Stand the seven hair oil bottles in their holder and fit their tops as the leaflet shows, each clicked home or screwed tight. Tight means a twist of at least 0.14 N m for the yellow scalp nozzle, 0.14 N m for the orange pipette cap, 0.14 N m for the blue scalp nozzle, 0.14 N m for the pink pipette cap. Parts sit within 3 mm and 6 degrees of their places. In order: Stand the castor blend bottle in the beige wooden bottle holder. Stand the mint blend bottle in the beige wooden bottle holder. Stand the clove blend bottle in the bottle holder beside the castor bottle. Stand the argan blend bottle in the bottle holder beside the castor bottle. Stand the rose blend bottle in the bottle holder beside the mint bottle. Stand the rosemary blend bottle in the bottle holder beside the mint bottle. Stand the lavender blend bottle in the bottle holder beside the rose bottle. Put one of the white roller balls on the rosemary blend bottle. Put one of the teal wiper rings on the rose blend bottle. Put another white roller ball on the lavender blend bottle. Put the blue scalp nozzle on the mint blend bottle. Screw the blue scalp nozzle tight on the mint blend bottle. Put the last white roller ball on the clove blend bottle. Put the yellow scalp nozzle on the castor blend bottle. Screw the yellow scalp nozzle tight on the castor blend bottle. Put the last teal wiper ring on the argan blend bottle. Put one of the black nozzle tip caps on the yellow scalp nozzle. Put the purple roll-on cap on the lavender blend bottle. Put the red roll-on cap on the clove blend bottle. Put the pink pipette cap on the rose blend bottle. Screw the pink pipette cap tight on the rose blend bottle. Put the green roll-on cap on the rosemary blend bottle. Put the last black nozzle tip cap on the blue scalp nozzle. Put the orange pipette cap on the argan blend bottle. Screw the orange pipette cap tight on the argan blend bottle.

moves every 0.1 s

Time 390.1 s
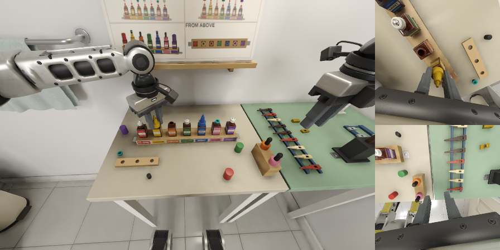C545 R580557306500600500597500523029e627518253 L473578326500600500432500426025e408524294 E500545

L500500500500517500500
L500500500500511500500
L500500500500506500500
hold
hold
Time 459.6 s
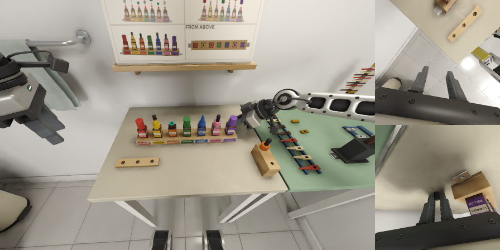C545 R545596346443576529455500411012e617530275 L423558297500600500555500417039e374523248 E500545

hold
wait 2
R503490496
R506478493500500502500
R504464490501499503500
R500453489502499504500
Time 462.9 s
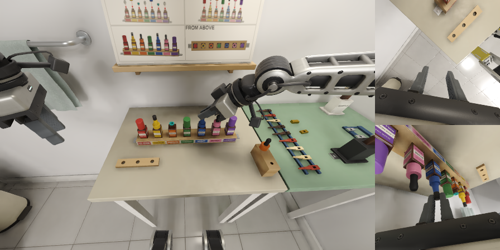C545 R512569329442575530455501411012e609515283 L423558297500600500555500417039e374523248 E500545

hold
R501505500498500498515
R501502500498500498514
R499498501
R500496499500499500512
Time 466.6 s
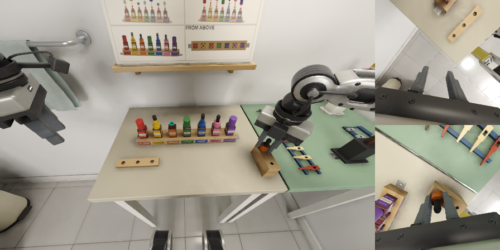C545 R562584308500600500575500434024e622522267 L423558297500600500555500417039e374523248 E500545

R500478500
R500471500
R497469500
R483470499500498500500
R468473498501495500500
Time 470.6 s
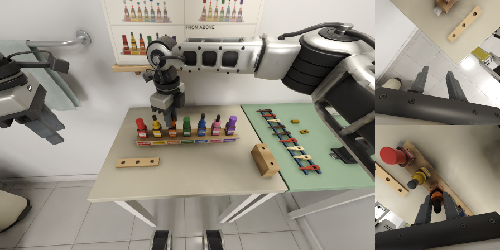C545 R486576327500600500540500592024e556518305 L423558297500600500555500417039e374523248 E500545

R501506500
hold
hold
R501500500499502499500
R501494500499505499500
R500492500500516500500
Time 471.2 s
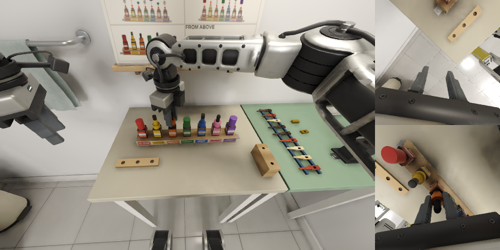C545 R487575327500600500542500591024e555518305 L423558297500600500555500417039e374523248 E500545

R500494500500526500500
R500497500500533500500
R499499500500537500500
R500499500500536500500
R500499500500535500500
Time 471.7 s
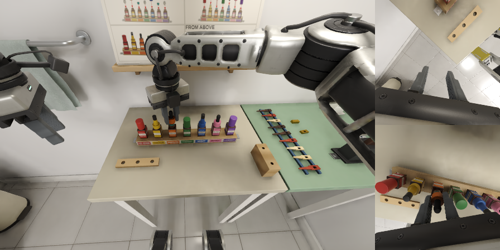C545 R486574327500600500586500551024e555516305 L423558297500600500555500417039e374523248 E500545

R500499500500535500500
R500499500500533500500
R500499500500527501500e500494499
R500500500500519501500
R500500500500510500500
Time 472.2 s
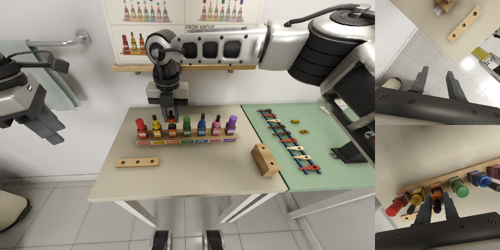C545 R486573327500600500600500497024e555514304 L423558297500600500555500417039e374523248 E500545

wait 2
R500500500500500500500
hold
R500504499
R500507499500496500500
R500506500500478500500
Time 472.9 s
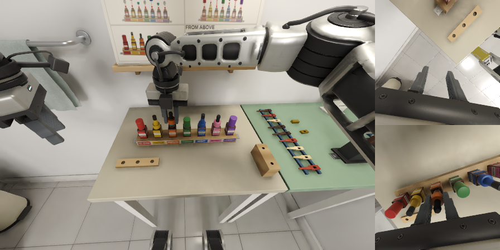C545 R486575327500600500600500498024e555514304 L423558297500600500555500417039e374523248 E500545

R500504500500458500500
R500503500500449500500
R501502500500447500500
R501502501501447500500
R500502500501450500500
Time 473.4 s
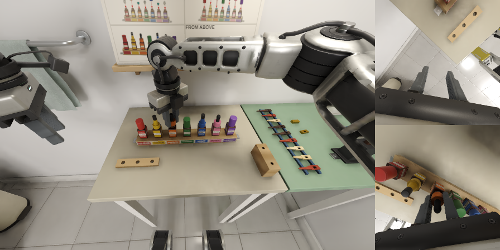C545 R487576327500600500570500571024e556518305 L423558297500600500555500417039e374523248 E500545

R500503500500469499500
R500504500
R500503500500499500500
hold
hold
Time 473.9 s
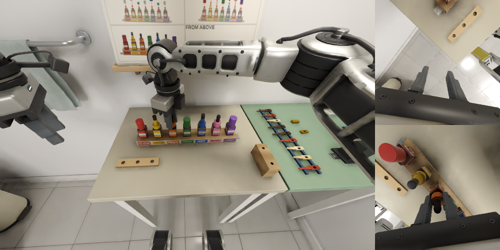C545 R486578327500600500539500592024e556520305 L423558297500600500555500417039e374523248 E500545

R500500500500525500500e499494499
R500500500500549500500
R500500500500557500500
R500500500500558500500
R500500501500559500500
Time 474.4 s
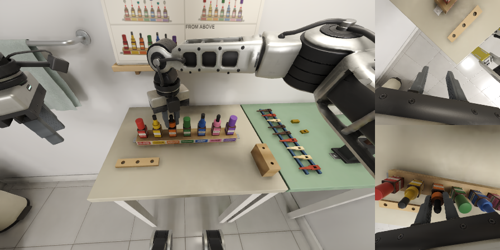C545 R486577326500600500594500535024e555517305 L423558297500600500555500417039e374523248 E500545

R501500501500559500500
R501500501500559500500e500490498
R501500500500558500500
R500500500500558499500
R500500500500559499500
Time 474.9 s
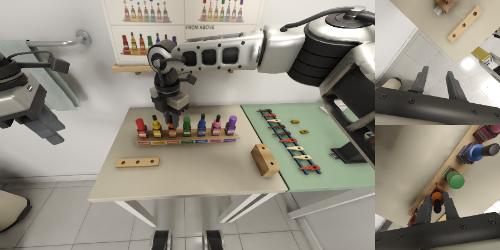C545 R486578327500600500573500431024e555514304 L423558297500600500555500417039e374523248 E500545

R501500500500559500500
R501500500500558500500
R501500500500558500500
R501500500500556500500e496489497
R501500500500542500500
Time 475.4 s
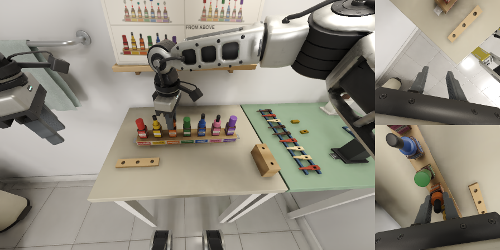C545 R486578327499600500472500404024e554509303 L423558297500600500555500417039e374523248 E500545

R500500500500525499514
R500500500500511499511
hold
R500500500500500500500
hold
hold
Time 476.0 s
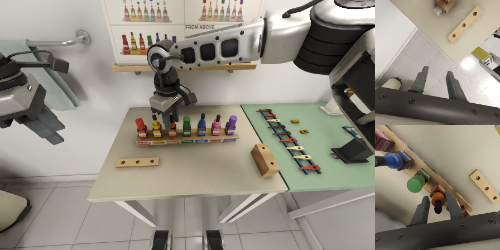C545 R486578327500600500450500413035e553508303 L423558297500600500555500417039e374523248 E500545

R500500500500475500500
R500500500500450500500
R500500500500442500500
R500500500501442500500
R500500500501442500500
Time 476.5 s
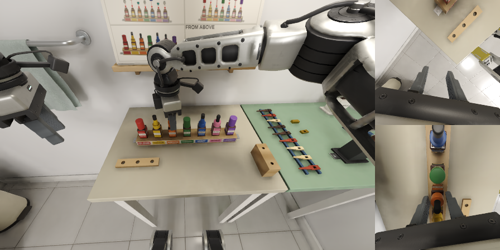C545 R486578327500600500529500404035e554512304 L423558297500600500555500417039e374523248 E500545

R500500500500442500500
R500501500500442499500e500505501
R500500501500441500500
R500500500500441500500
R500500500500442500500
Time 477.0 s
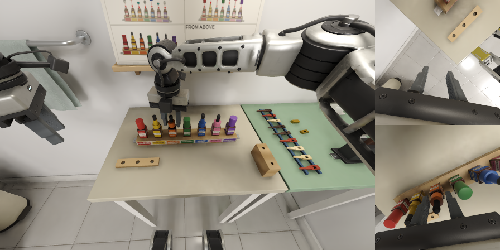C545 R486578327500600500600500496035e555516305 L423558297500600500555500417039e374523248 E500545

R500500500501442500500
R500500500501442500500
R500500500500441499500
R500500500500444499500e499501500
R500500500500459500500
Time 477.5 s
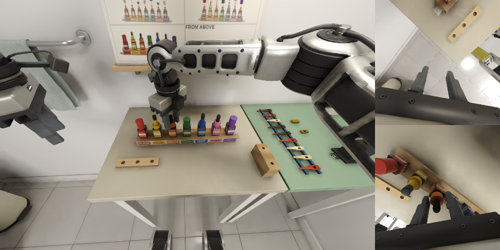C545 R487578327500600500552500585035e556519305 L423558297500600500555500417039e374523248 E500545

R500500500500475500478
R500500500500488500500
hold
hold
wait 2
R500500500500525500500
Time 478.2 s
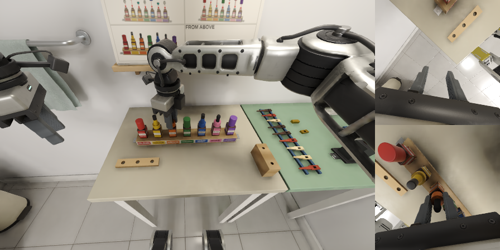C545 R486578327500600500538500592024e556519305 L423558297500600500555500417039e374523248 E500545

R500501500500550500500
R500501500500558500500
R500501500500558500500
R500501500500559500500
R500501501500559500500e498493499
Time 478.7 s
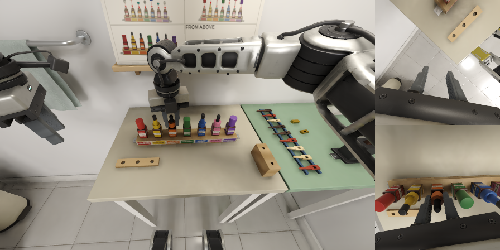C545 R486578326500600500599500513024e555517305 L423558297500600500555500417039e374523248 E500545

R501501501500558500500
R501501501500558500500
R501501501500559500500
R501501501500559500500e498491498
R501501501500559500500
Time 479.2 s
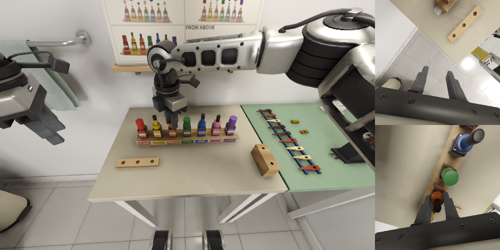C545 R486578327500600499556500417024e555514304 L423558297500600500555500417039e374523248 E500545

R501501500500559500500
R501501500500558499500
R501501500500555499500
R501501500500542500500
R501501500500525500515e498493498
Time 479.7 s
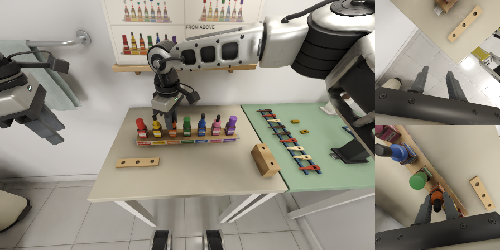C545 R486578327499600500460500409024e554510303 L423558297500600500555500417039e374523248 E500545

R501501500500511499510
hold
R499499500
hold
hold
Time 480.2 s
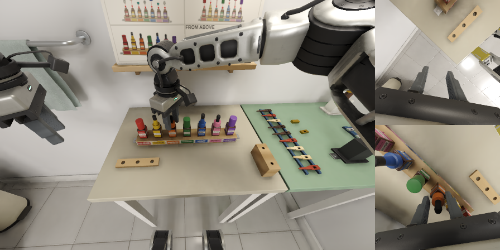C545 R486578327500600500451500413034e553508303 L423558297500600500555500417039e374523248 E500545

hold
R500500500500476500500
R500500500500451500500
R500501500500442500500
R500501500500442500500
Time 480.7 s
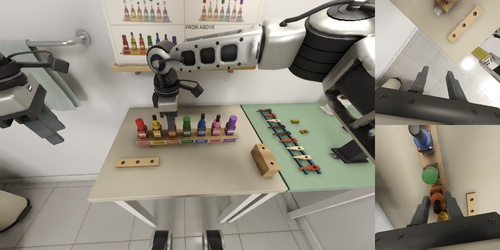C545 R486578326500600500518500402034e554511304 L423558297500600500555500417039e374523248 E500545

R500500500500442500500
R500500501500441500500
R501500500500441500500
R500500500500442500500e502502500
R500500500500442500500
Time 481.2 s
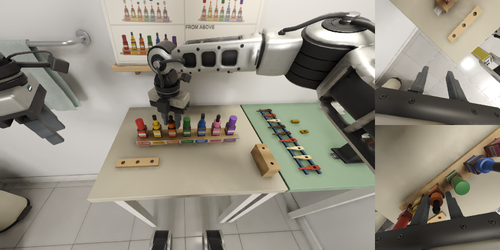C545 R486578327500600500596500473034e555515304 L423558297500600500555500417039e374523248 E500545

R500499500501441500500
R500500500500441500500
R500501500500442500500
R500501500500442500500
R500500500500444500500
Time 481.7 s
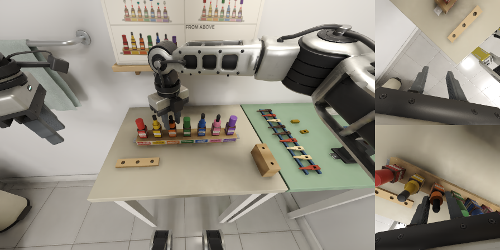C545 R487578327500600500566500575034e556519305 L423558297500600500555500417039e374523248 E500545

R500500500500459500500
R500500500501476500478
R500500500501489500500
R500500500500496500500
hold
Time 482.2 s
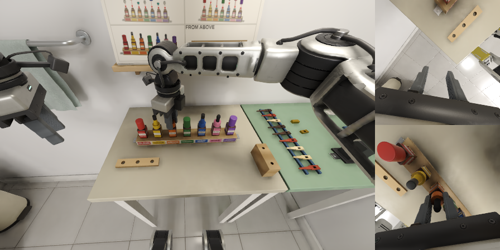C545 R487578327500600500538500593025e556520305 L423558297500600500555500417039e374523248 E500545

hold
hold
R500500500500525500500
R500500500500550500500e499493499
R500500500500558500500
R500500501500559500500
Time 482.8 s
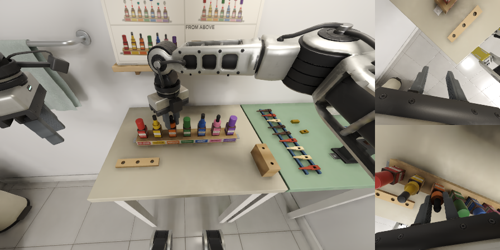C545 R486578326500600500583500555025e556518305 L423558297500600500555500417039e374523248 E500545

R500500501500559500500
R500500501500558500500
R500500501500558500500e499491498
R501500501500559500500
R501500500500559500500
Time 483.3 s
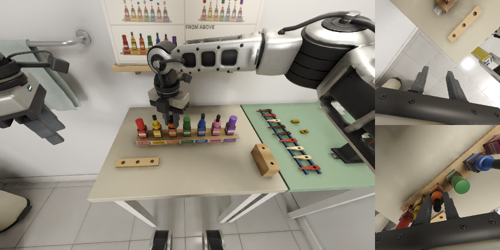C545 R486578327500600500591500459025e555515304 L423558297500600500555500417039e374523248 E500545

R501500500500559500500
R500500500500558500500
R500501500500558500500
R500500500500559500500e498489497
R500500500500556500500
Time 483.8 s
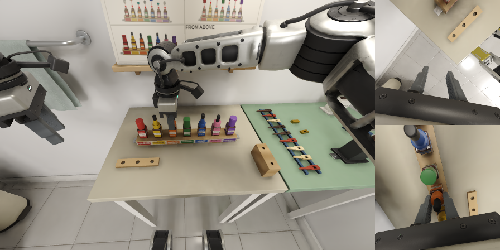C545 R486579327500600500492500400025e554511303 L423558297500600500555500417039e374523248 E500545

R500500500500541500500
R500500501500525500514
R500500501500512500510
hold
hold
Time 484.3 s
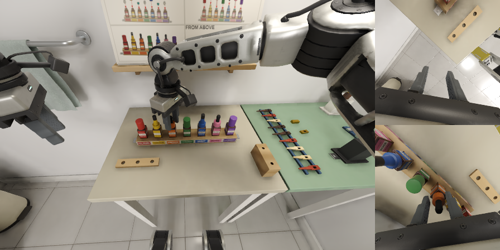C545 R486579327500600500450499413035e553509303 L423558297500600500555500417039e374523248 E500545

R500500499
hold
hold
hold
R500500500500475499500
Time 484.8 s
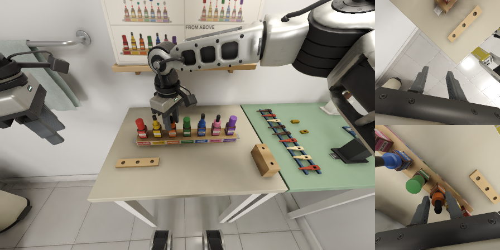C545 R486579327500600500455500411035e554509303 L423558297500600500555500417039e374523248 E500545

R500500500501450499500
R500501500500442500500
R500501500500442500500
R500500501500442500500
R500500500500441500500e502505501
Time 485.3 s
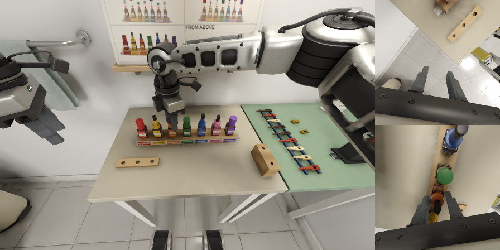C545 R486579327500600500550500413035e555514304 L423558297500600500555500417039e374523248 E500545

R501500500500441500500
R500500500500442500500
R500500500500442500500
R500500500501441500500
R500500500500441500500
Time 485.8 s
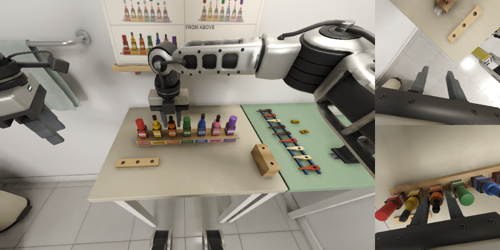C545 R487579327500600500598500518035e556518305 L423558297500600500555500417039e374523248 E500545

R500500500500442499500
R500500500501442499500
R499500500500444500500e500501500
R500500500500459500500
R500500500500476500478
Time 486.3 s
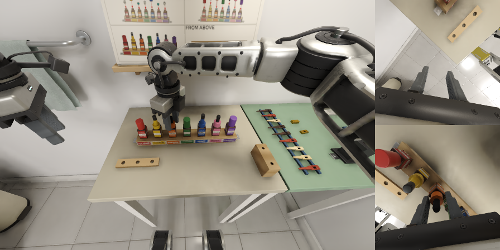C545 R486579327500600500544500590030e556519305 L423558297500600500555500417039e374523248 E500545

R500500500500488500500
hold
hold
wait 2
R500500500500525500500
R500500500500550500500
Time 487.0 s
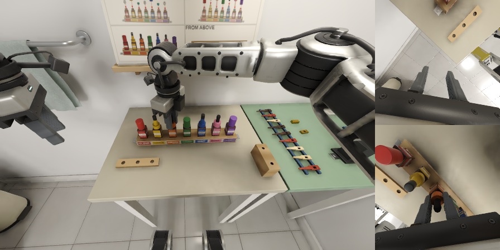C545 R486579327500600500552500585025e556520305 L423558297500600500555500417039e374523248 E500545

R500500500500558500500
R500500500500558500500
R500500501500558500500
R500500501500559500500e500491498
R500501501500559500500
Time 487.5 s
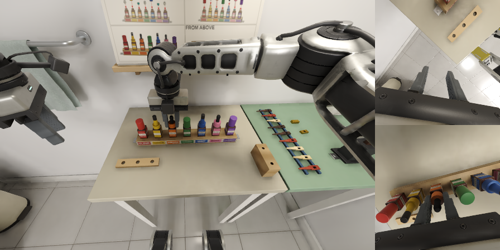C545 R486579327500600499600500503025e555517305 L423558297500600500555500417039e374523248 E500545

R500501500501559500500
R500501500501558500500
R501501500500558500500
R501500501500559500500
R501500501500559500500e498491498
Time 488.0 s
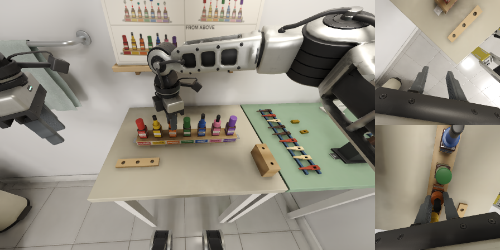C545 R486579327500600500536500407025e554514304 L423558297500600500555500417039e374523248 E500545

R501500500500559500500
R500501500500556500500
R500501500500541500500
R500501500500524500514
R500501501501511500510
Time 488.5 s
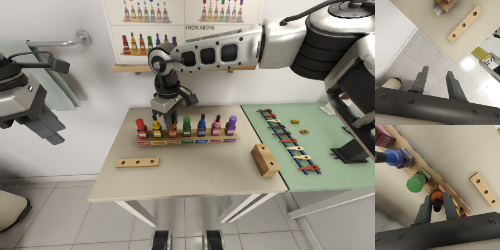C545 R486579327500600499453499412026e554511303 L423558297500600500555500416039e374523248 E500545

hold
hold
R500499499500500500500
hold
hold
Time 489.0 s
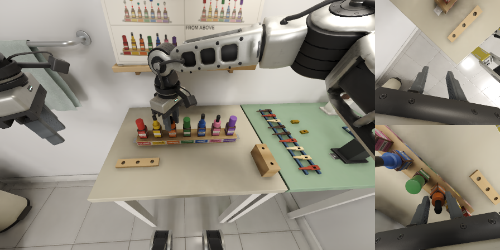C545 R486579327500600500450500413035e554510303 L423558297500600500555500417039e374523248 E500545

hold
R500500500500475500500
R500500500500450500500
R500501501500443500500e501505501
R500500501500445500500
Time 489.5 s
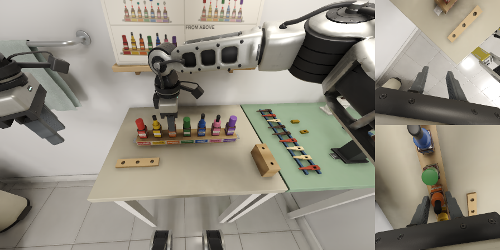C545 R486579327500600500517500402035e554512304 L423558297500600500555500417039e374523248 E500545

R500500500500461500500
R500500500500480500478
R500500500
hold
R500500500501500500500
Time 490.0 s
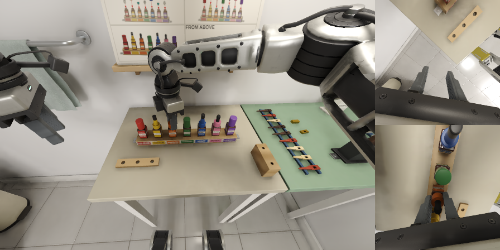C545 R486579327500600500544500410024e554513304 L423558297500600500555500417039e374523248 E500545

hold
R500500500500500500500
hold
hold
R500500500500524500500
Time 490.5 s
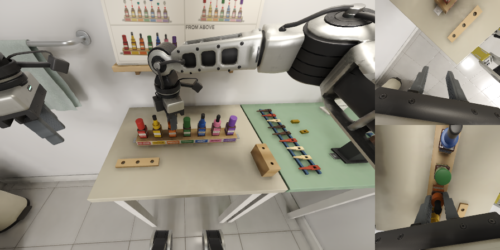C545 R486579327500600500544500410024e555513304 L423558297500600500555500417039e374523248 E500545

R500500500500547500500
R500500500500555500500
R500500501500553500500
R500500501500535500500
R500500501501517500500
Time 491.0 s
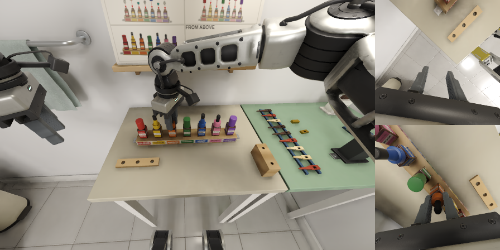C545 R486579326500600499461499408024e554511303 L423558297500600500555500417039e374523248 E500545

R500500501501510500500
R500500501501508500500
hold
hold
R500500501500500500514
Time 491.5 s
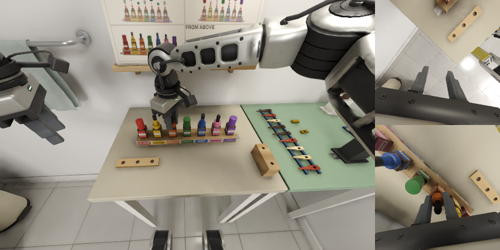C545 R487579327500600500451500413024e554510303 L423558297500600500555500417039e374523248 E500545

R500500501500500500511
hold
hold
hold
hold
R500500500500496500500
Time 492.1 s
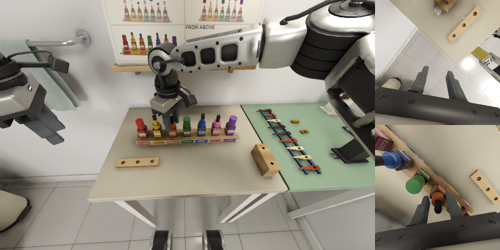C545 R486579327500600500451500413035e554510303 L423558297500600500555500417039e374523248 E500545

R500500500500493500500
R500500500500492500500
R500500500500493500500
hold
hold
